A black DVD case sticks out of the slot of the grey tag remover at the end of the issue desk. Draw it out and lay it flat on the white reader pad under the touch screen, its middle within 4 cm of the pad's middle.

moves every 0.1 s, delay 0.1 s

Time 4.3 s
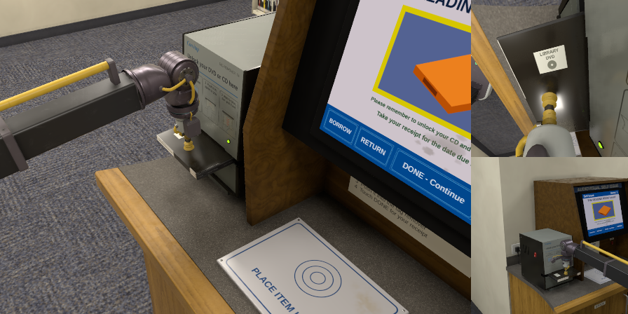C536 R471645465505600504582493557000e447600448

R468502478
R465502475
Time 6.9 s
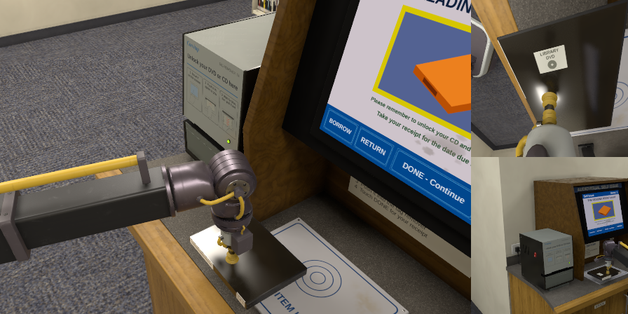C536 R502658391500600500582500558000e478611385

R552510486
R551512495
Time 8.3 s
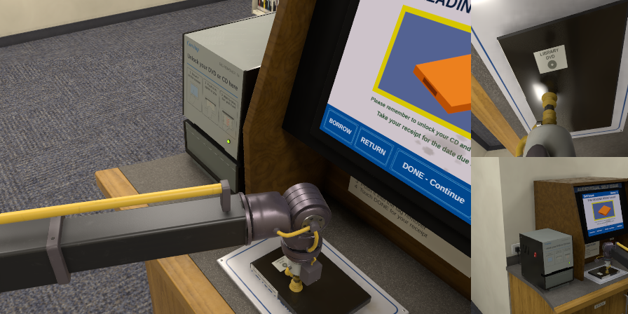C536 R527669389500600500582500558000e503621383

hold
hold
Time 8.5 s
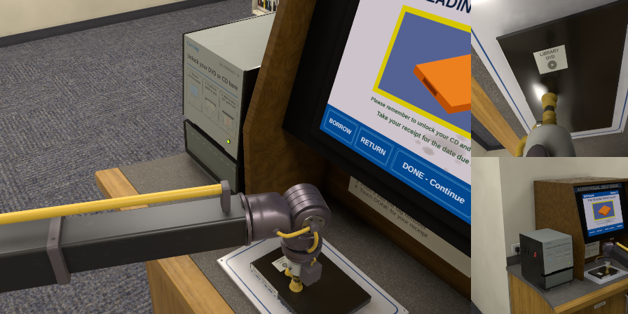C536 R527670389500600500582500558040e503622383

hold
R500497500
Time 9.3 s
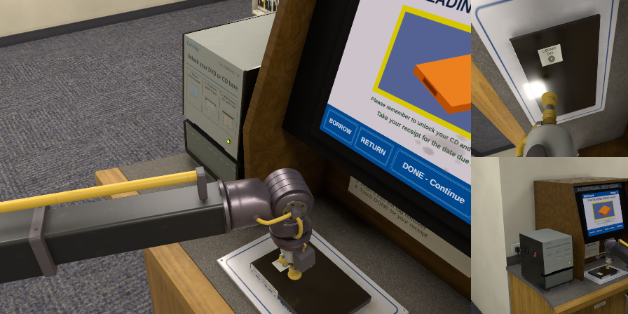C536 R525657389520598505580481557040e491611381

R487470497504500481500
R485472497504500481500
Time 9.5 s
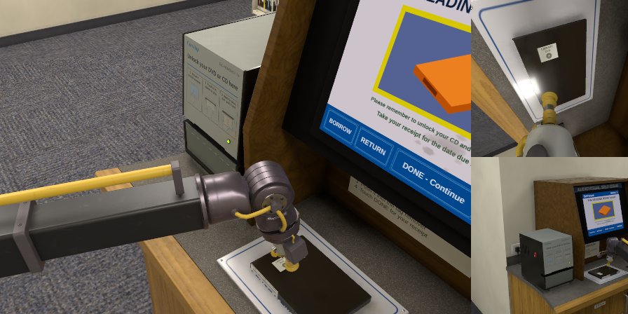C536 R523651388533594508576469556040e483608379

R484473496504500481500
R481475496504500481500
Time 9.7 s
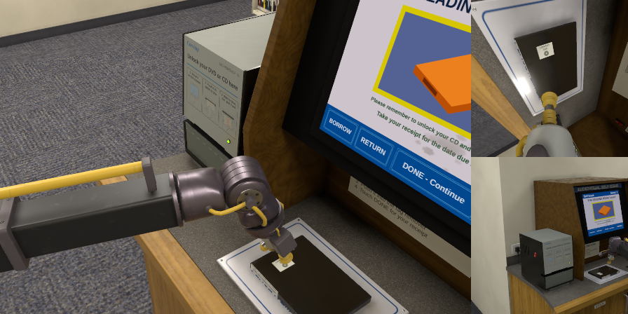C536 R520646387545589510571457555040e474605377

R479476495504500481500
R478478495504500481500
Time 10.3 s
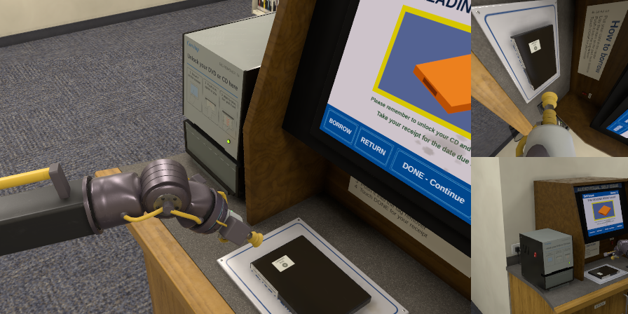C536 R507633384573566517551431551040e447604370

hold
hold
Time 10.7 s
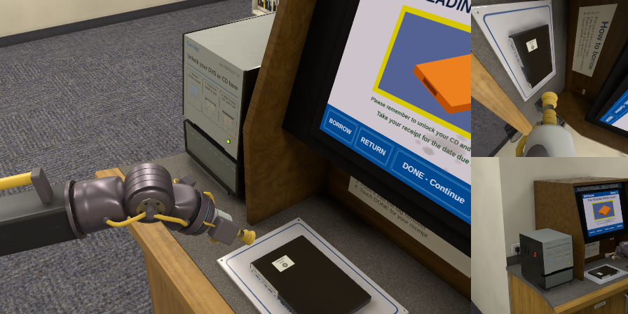C536 R506633384575563517549428550040e445605370

hold
hold
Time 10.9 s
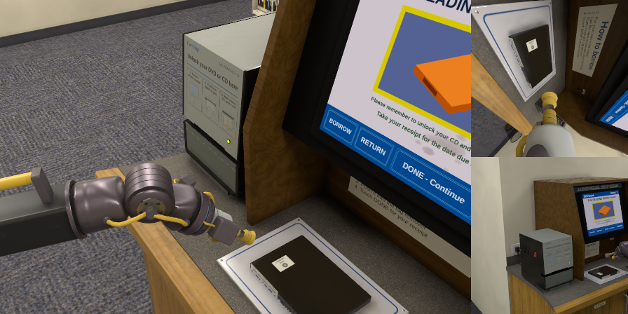C536 R506633384575563517549428550040e445605370

hold
hold
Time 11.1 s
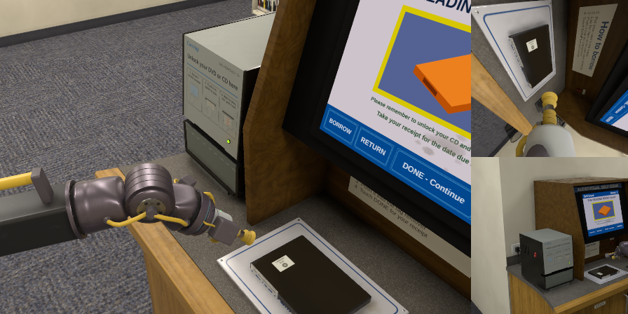C536 R506633384575563517549428550040e445605370

hold
hold
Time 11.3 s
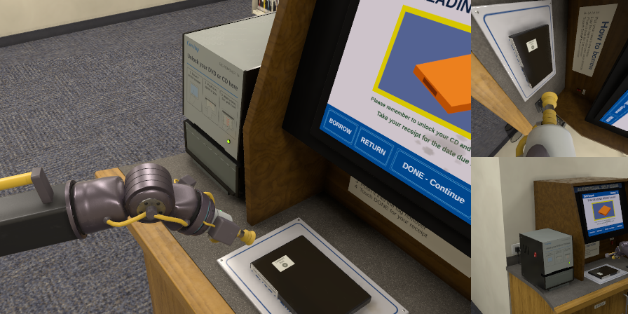C536 R505633384575563517549428550040e445605370

hold
hold
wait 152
done
